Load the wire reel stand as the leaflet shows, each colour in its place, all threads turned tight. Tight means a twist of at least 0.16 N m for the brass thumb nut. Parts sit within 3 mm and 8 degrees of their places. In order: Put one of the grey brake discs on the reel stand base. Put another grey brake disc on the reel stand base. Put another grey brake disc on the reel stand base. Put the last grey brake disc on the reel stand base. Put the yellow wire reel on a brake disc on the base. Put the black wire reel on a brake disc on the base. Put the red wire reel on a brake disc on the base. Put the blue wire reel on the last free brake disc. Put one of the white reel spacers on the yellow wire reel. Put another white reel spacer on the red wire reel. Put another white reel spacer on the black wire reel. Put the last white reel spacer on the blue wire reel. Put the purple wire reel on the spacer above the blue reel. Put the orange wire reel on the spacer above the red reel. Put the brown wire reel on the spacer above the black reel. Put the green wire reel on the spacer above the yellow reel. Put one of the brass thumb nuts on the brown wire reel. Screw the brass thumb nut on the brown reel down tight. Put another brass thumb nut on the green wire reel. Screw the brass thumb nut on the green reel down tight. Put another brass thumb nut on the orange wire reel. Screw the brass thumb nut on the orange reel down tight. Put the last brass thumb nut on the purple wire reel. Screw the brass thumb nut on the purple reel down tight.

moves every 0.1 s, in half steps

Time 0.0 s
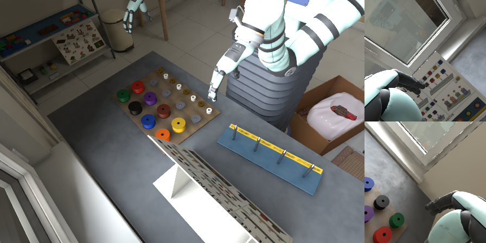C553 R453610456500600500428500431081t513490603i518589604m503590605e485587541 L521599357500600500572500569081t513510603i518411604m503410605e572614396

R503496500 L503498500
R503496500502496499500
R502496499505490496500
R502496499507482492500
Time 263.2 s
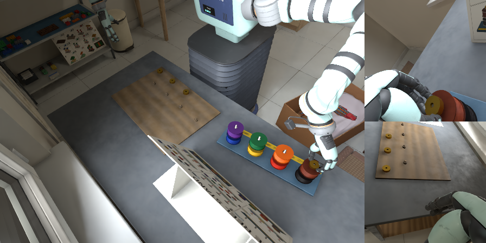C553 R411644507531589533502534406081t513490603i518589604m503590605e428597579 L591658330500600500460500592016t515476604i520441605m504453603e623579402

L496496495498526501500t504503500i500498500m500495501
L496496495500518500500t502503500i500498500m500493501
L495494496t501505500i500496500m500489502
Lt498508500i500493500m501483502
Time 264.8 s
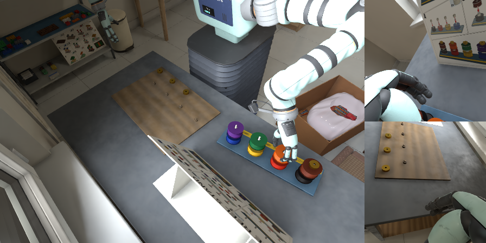C553 R411644506531589533502534406081t513490603i518589604m503590605e428597579 L562652338500600500471500596038t513486604i520435606m505435605e617580397

L402510518498502501500
L403508527e429508455
L405508536
L407506542
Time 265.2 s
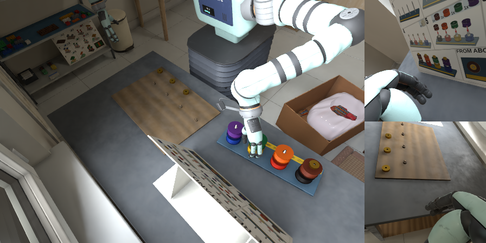C553 R411644507531589533502534406081t513490603i518589604m503590605e428596580 L540654344500600500472500596038t513486604i520435606m505435605e602582387

L410508547
L414508552501502502500
L415508556
L417506559500502500500
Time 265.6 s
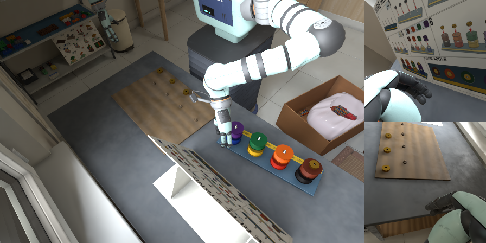C553 R411644507531589533502534406081t513490603i518589604m503590605e428596580 L520657356500600500472500596038t513486604i520435606m505435605e586584381

L420504564
L426506568
L427506569
L430506574
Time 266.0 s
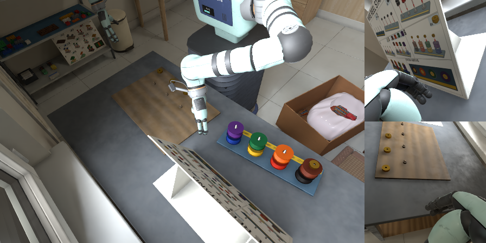C553 R411644507531589533502534406081t513490603i518589604m503590605e428596580 L503659371500600499473501596038t513486604i520435606m505435605e567586380

L436506578501502502500
L440506580e408496521
L443506585
L448504588
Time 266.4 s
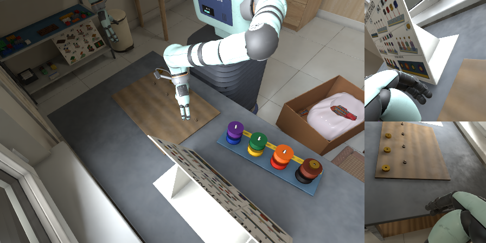C553 R411644507531589533502534406081t513490603i518589604m503590605e428596580 L489661390500600499473500596038t513486604i520435606m505435605e547586384

L454506589e416498538
L458506591500502500500e419498542
L462506593e427512542
L469508595
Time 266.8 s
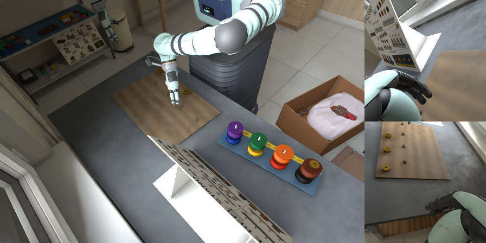C553 R411644507531589533502534406081t513490603i518589604m503590605e428596580 L480663411500600499474501597038t513486604i520435606m505435605e529586393

L476508598
L481508599503502500500
L488508601
L495508601
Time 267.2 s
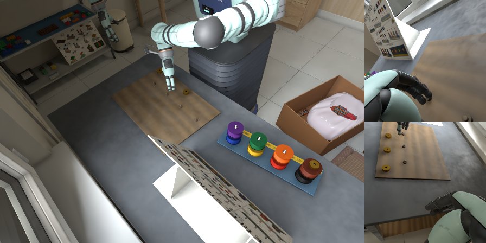C553 R411644507531589533502534406081t513490603i518589604m503590605e428596580 L476665433500600500475500597038t513486604i520435606m505435605e515590405

L501510599
L506514588
L507518570501502502500e469516548
L508520544
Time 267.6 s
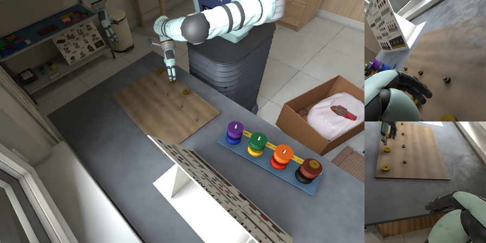C553 R411644507531589533502534406081t513490603i518589604m503590605e428596580 L477669451500600500476500597038t513486604i520435606m505435605e506594418

L505518521
L503510508
L504502502
hold
hold
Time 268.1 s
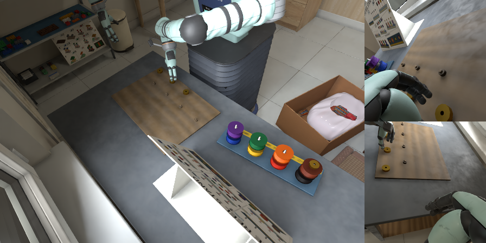C553 R411644507531589533502534406081t513490603i518589604m503590605e428596580 L477672453500600500476500597038t513486604i520435606m505435605e505596420

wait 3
L503498498
hold
hold
L502512499
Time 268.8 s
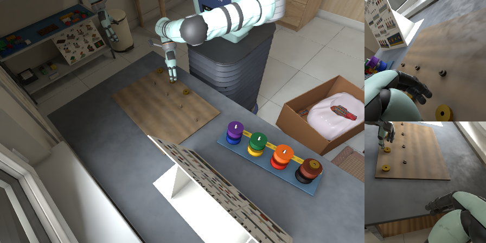C553 R411644507531589533502534406081t513490603i518589604m503590605e428596580 L477672453500600500476500597038t513486604i520435606m505435605e505596420

L500526497
L502528499
L502522499
L503512500500500500500
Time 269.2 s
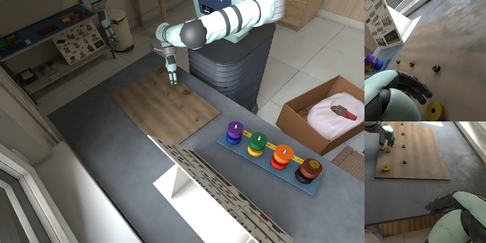C553 R411644507531589533502534406081t513490603i518589604m503590605e428596580 L477678452500600500476500597038t513486604i520435606m505435605e505600420

L503506500
hold
hold
Lt500498500i500503500m500502500
Lt500492500i500509500m500508500
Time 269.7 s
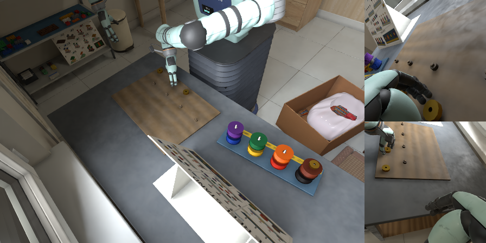C553 R411644507531589533502534406081t513490603i518589604m503590605e428596580 L477679452500600500476500597038t513486604i520436606m505435605e505601421

L503498500t500499500i500501500m500501500
Lt500494499i500503499m500502499
Lt500498500i500505500m500503500
Lt500497500i500505500
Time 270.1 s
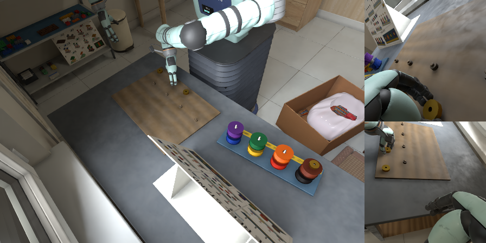C553 R411644507531589533502534406081t513490603i518589604m503590605e428596580 L477679452500600500476500597027t513480604i520441605m505440605e505601421

Lt500498501i500505500m500504501
Lt500497500i500500499m500504500
Li499503499m500501499
Lt500493498i499505499m500502499
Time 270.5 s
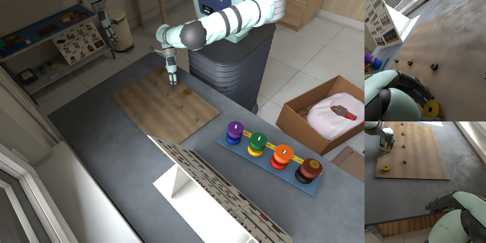C553 R411644507531589533502534406081t513490603i518589604m503590605e428596580 L477679452500600500476500597023t513480605i520443605m505444605e505601421

Lm500501499
Lt500495499m500502500
Lt501494499i500506499
Lt501492499m500503499
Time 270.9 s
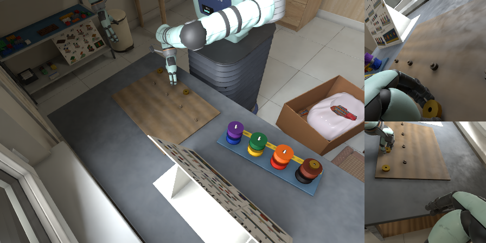C553 R411644507531589533502534406081t513490603i518589604m503590605e428596580 L477679452500600500476500597022t512479604i520444605m505444605e505601421

Lt502491498i499506499
L502494499t502490498i499507499m500504499
L500478490
L498462474i499508498
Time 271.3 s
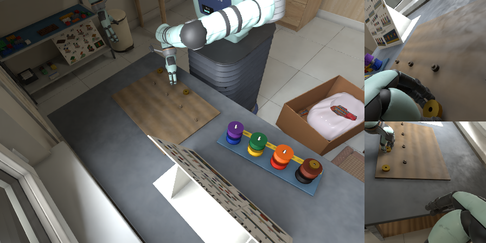C553 R411644507531589533502534406081t513490603i518589604m503590605e428596580 L477677452500600500476500597021t513478604i521445606m505445605e505600420

L495462444
L492468416e533474448
L496474401e541478442
L502478399e545478444
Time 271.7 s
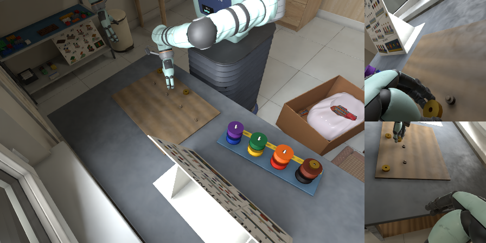C553 R411644507531589533502534406081t513490603i518589604m503590605e428596580 L475671435500600501476499597021t512479604i521445606m505445605e512593409

L508478400e549480446
L514478402
L523480403t502491498i498506498m500502499
L530480403
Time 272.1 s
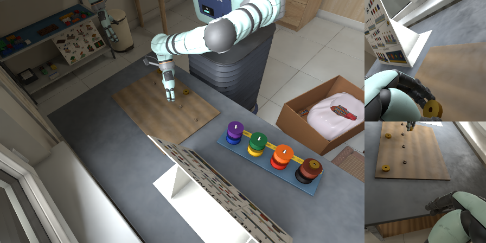C553 R411644507531589533502534406081t513490603i518589604m503590605e428596580 L477667412500600501476499597021t513479604i521445606m505445605e524588397

L537480405
L542480409t502490498i499507498
L550480410
L557480415
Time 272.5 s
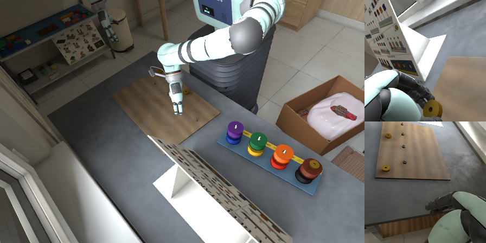C553 R411644507531589533502534406081t513490603i518589604m503590605e428596580 L486663392500600501476499597021t513479604i520445606m505445605e540583388

L563480421t502489497i499508498m500503499
L570480426t502487497i499509498m500504499e582492476
L576480431t502486496i498509497
L580480436i498510497
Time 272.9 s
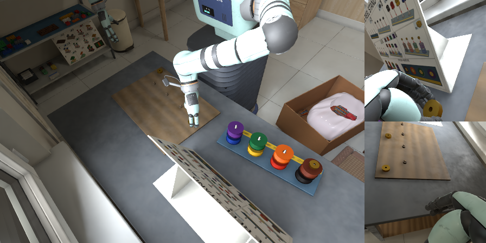C553 R411644507531589533502534406081t513490603i518589604m503590605e428596580 L501659374500600501476499597020t513478604i521445606m506445605e560580382

L584480442
L589480449
L592480456
L595480464
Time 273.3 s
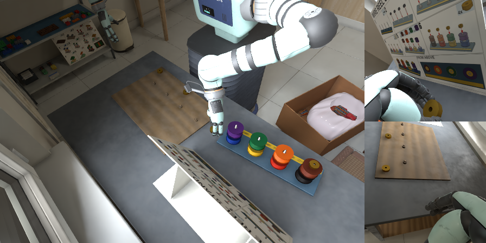C553 R411644507531589533502534406081t513490603i518589604m503590605e428596580 L520655362499600500476499597020t513478604i520445606m506445605e582577382

L597480470
L598478474
L600478480
L596482488
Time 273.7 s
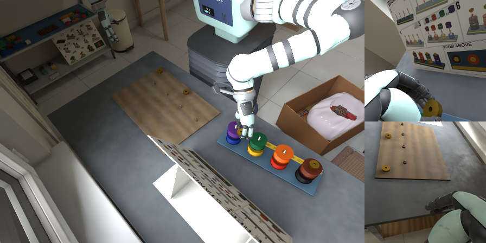C553 R411644507531589533502534406081t513490603i518589604m503590605e428596580 L542651356499600500476500597020t513478604i520445606m506445605e605577389

L578494494
L558506497
L532512499
L513514500t502488497i499509498m499503499
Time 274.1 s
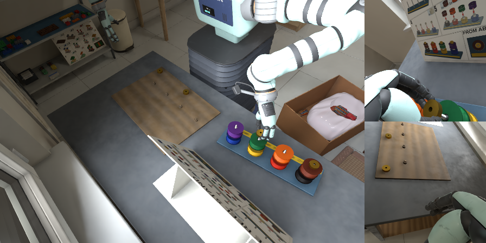C553 R411644507531589533502534406081t513490603i518589604m503590605e428597580 L555652355499600500476500597020t513478604i520445606m506445605e616579396

Lt502491498i499508498m500502499
L501500502
hold
hold
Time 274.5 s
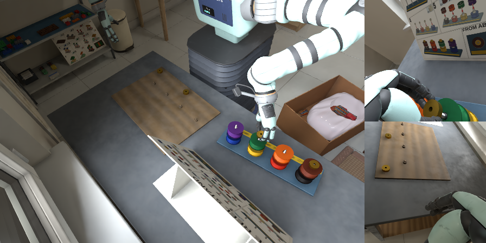C553 R411644507531589533502534406081t513490603i518589604m503590605e428597580 L555653355500600500476500597021t513478604i521445606m506445605e616579396

hold
hold
L500496503
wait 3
L503500500
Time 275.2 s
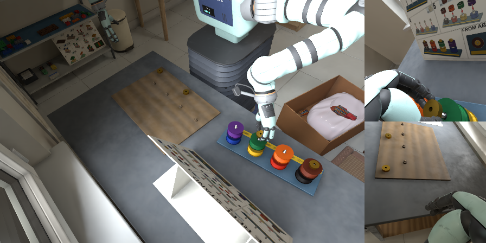C553 R411644507531589533502534406081t513490603i518589604m503590605e428597580 L555653355500600500476500597021t513478604i521445606m506445605e616579396

L503504500
L503506500
L501506502
L501506502
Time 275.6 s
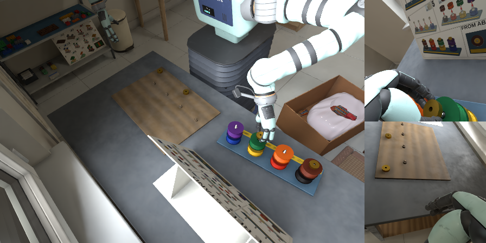C553 R411644507531589533502534406081t513490603i518589604m503590605e428597580 L555655355500600500476500597021t513478604i521445606m506445605e615579395

L501506502
L501506502
L501506502
hold
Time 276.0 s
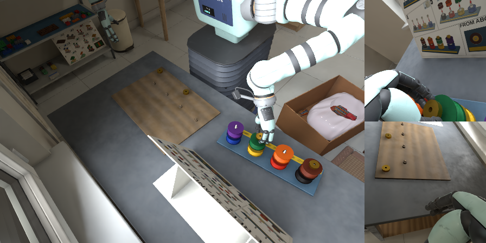C553 R411644507531589533502534406081t513490603i518589604m503590605e428597580 L555657355500600500476500597021t513478604i521445606m506445605e615580395

Lt503489497
Lt503487496i498509497
Lt503486496i498510497m499503499
L501500502500506500500
L503500500500540500500
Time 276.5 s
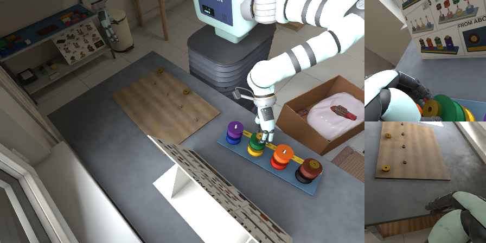C553 R411644507531589533502534406081t513490603i518589604m503590605e428597579 L555657355500600500482500598020t513478604i520445606m505445605e615580395

L503500500500578500500
L503500500500594500500
L503500500500596500500
L504500502501594502500
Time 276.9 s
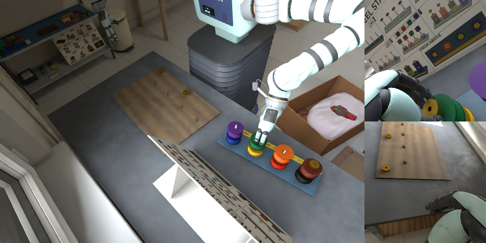C553 R411644507531589533502534406081t513490603i518589604m503590605e428597580 L555657355501600500550499587020t515477604i520444606m504445605e625580404

L502500503501588502500t500489498i499508498m501502500
L502498499498556501500t500497499i499504499m500501500
L502498499498516501500t500501500i499500500m500501500
L502500503501472502500t500501500i500499500m500499500
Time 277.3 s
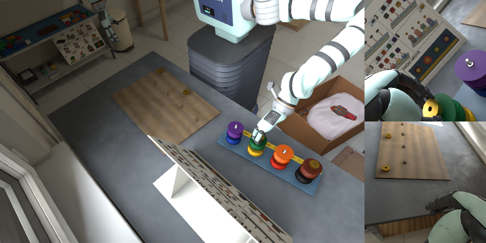C553 R411644507531589533502534406081t513490603i518589604m503590605e428597579 L555657355500600500572500569022t515479604i520443606m504445605e627579406

L504500505503436500500t500502500i500498500m500498500
L502498503500418500500t500503500i500498500m500498500
L501496502497406500500t500505500i500496499m500496499
L500494500497400500500t499503500i499495499m500495500
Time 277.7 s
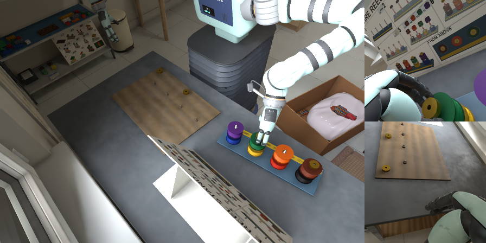C553 R411644507531589533502534406081t513490603i518589604m503590605e428597580 L555658355500600501516499599029t514482604i520440606m505441605e624579402

L498496501497400500500t499502500i500497499
L500496503499402498500t499501500i500499500e425498443
L500496503499400498500t499501500m501499500
L500494503499400498500
